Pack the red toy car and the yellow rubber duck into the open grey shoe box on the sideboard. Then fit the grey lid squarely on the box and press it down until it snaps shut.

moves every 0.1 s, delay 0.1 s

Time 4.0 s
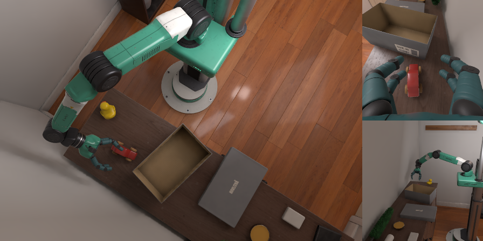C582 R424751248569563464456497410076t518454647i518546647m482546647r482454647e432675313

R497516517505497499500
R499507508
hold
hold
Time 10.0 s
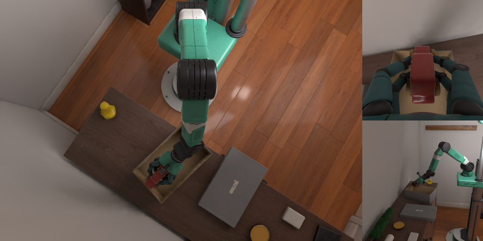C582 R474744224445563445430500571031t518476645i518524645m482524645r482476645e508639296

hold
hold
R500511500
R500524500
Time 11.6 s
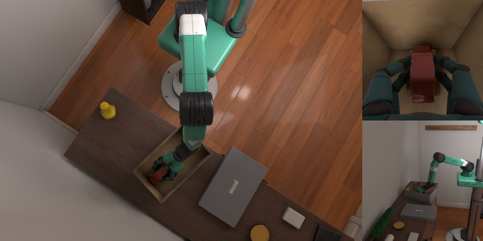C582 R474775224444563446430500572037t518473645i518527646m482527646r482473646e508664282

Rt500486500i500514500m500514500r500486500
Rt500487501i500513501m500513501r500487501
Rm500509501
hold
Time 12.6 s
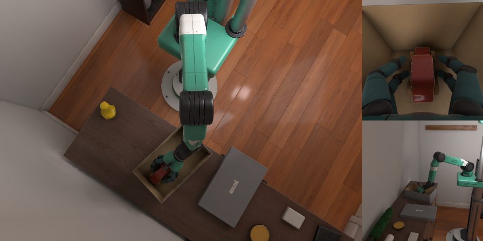C582 R474770224444563446430500572064t518460646i518540647m482540647r482460646e508659284

R502444504t500494500i500506500m500506500r500494500
R498441508501497500500t500488500i500512500m500512500r500488500
R491446516501493500500m500511500
R479461526502487500500
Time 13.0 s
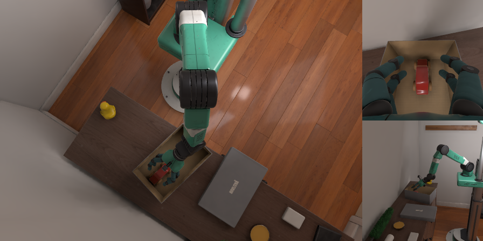C582 R474748228447563444427500569084t518450647i518549647m482549647r482451647e507640295

R470479533502483500500
R465494537503480499500
R465499538503479499500
R465500539503478499500
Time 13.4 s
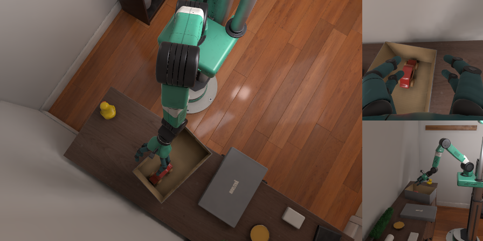C582 R461743241462566435413498548087t518448646i518552647m482551647r482449647e490630305

R466501538503478499500
R465501538503478499500
R465501537502478499500
R466501536502478499500
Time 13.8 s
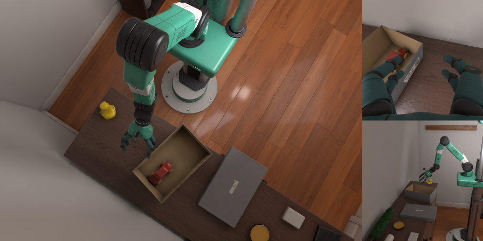C582 R448743256483568429402498521087t518448646i518552647m482552647r482449647e470627317

R467501536502478499500
R467501535503479499500
R467501535503479500500
R466501536503479500500
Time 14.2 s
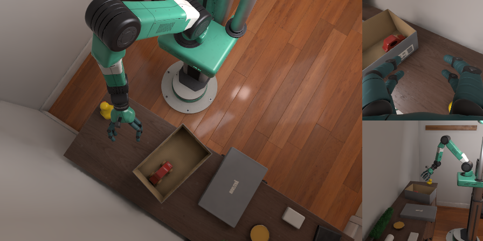C582 R435743269503571429400498493087t518448646i518552647m482552647r482449647e453628330

R466501537503478499500
R464503539503479499500
R460507543503481500500
R459513545502486500500
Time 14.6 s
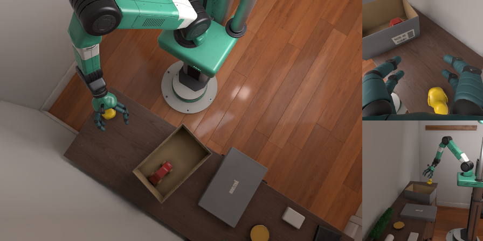C582 R421744285522573435406499467087t518448646i518552647m482552647r482449647e440633342

R461517544501492500500
R467518538501496500500
R473516531
R484510518
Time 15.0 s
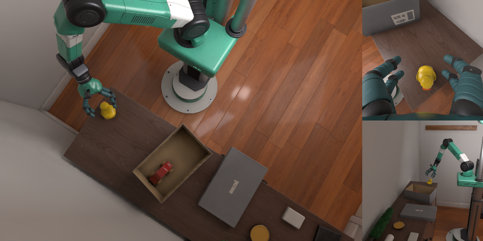C582 R408751300528573438409500459087t518448646i518552647m482552647r482449647e430641351

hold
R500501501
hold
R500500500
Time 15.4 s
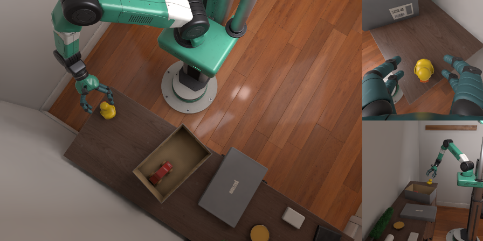C582 R406752302527574438409500459087t518448646i518552647m482552647r482449647e428642352

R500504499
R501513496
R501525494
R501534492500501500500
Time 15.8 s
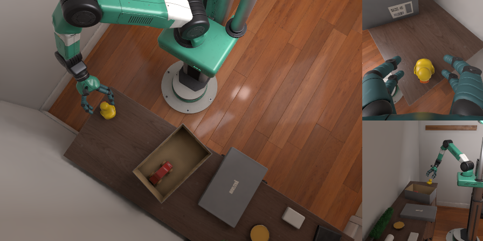C582 R406756301527574438409500459087t518448646i518552647m482552647r482449647e426645351

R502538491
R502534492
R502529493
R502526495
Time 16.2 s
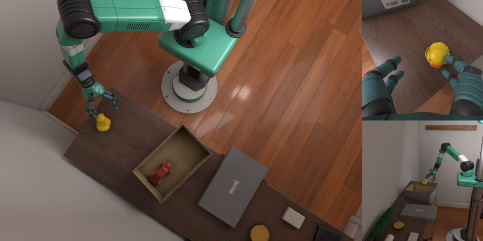C582 R407770298527574438408500460088t518448646i518552646m482552647r482449647e422656347

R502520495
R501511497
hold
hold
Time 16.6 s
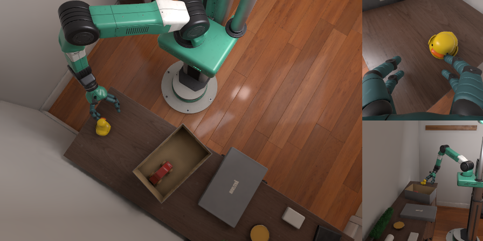C582 R408775296527574438408500460088t518448646i518552646m482552647r482449647e420660345

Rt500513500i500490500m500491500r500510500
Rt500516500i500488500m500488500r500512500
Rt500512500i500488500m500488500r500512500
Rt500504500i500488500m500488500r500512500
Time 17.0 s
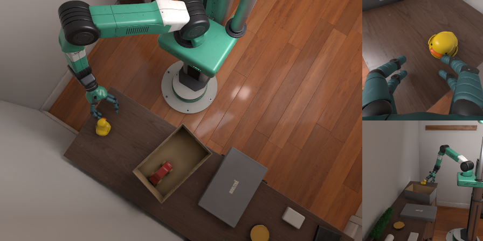C582 R408775296527574438408500460061t518463647i518540647m482540647r482461647e420660345

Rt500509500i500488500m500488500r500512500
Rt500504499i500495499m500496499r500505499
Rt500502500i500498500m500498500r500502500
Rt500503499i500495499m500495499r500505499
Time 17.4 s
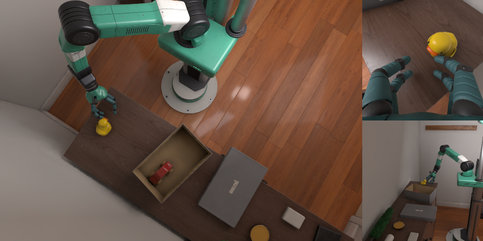C582 R408775296527574438408500460049t518468646i518532646m482533646r482468646e420660345

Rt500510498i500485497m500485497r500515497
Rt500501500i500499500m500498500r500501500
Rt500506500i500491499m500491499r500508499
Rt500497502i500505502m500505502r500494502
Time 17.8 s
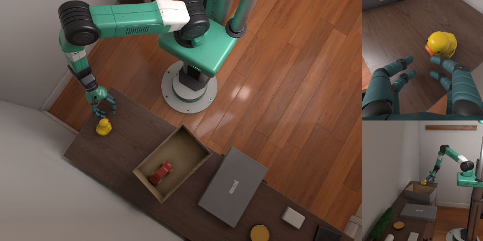C582 R408775296527574438408500460033t518474646i518523645m482523645r482477645e420660345

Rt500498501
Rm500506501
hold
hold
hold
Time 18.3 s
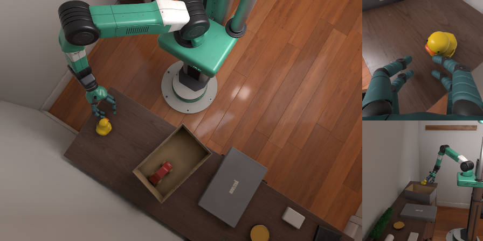C582 R408775296527574438408500460041t518471647i518528647m482529647r482471647e420660345

R498488505500505500500t500493500i500508500m500507500r500493500
R497476509500511500500t500494500i500506500m500506500r500494500
R496468507499516500500t500484500i500516500m500516500r500484500
R497470501499519500500t500482500i500519500m500519500r500481500
R497475493499521500500
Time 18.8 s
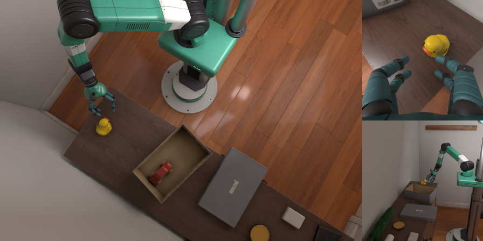C582 R406766299517573434403500475065t518458647i518540647m482540647r482460647e425649349

R499480487499522500500
R500485483499521500500
R500487480500521500500
R500489479500521500500
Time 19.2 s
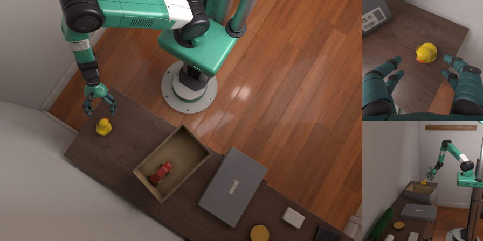C582 R405758292495573431400500507087t518448647i518552647m482552647r482448647e431641345

R500489479499522500500
R500489479499522500500
R500490480499521500500
R500491483500517500500
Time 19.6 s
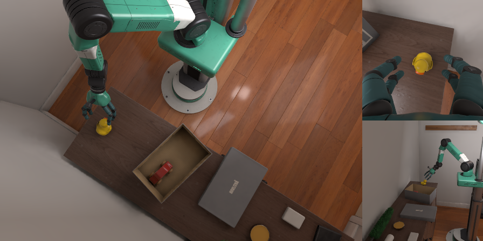C582 R405754284476572435406500535087t518448647i518552647m482552647r482448647e439637336

R500493487500513500500
R500496493500508501500
R500498497
hold
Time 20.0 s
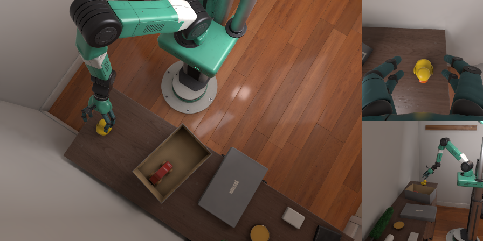C582 R405752281468572438411500546087t518448647i518552647m482552647r482448647e444635332

hold
hold
R498511498
R497522496500501500500
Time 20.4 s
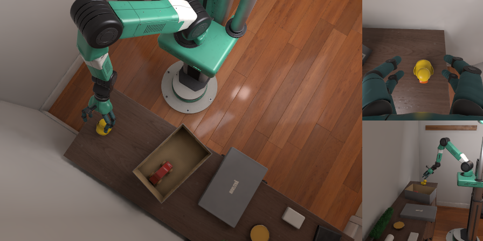C582 R404753281467572438411500547087t518448647i518552647m482552647r482448647e443636332

R495533493
R495536492500502500500
R495535493
R496531495
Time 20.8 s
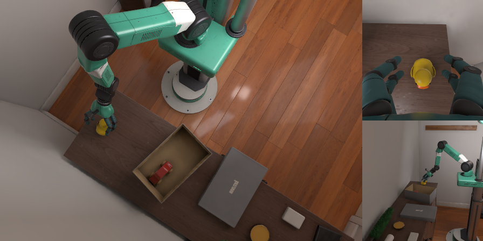C582 R402766278466572439412500548087t518448647i518552647m482552647r482448647e437647326

R497526495
R498522496
R499514497
hold
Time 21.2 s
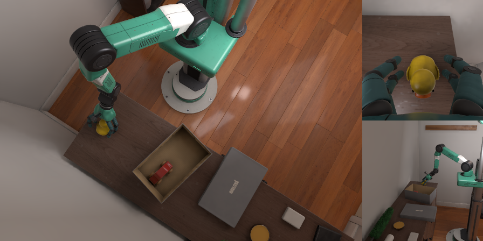C582 R401775276466572439412500548087t518448647i518552647m482552647r482448647e434656323

hold
Rt500508500i500494500m500494500r500506500
Rt500514500i500488500m500488500r500512500
Ri500488500m500488500r500512500
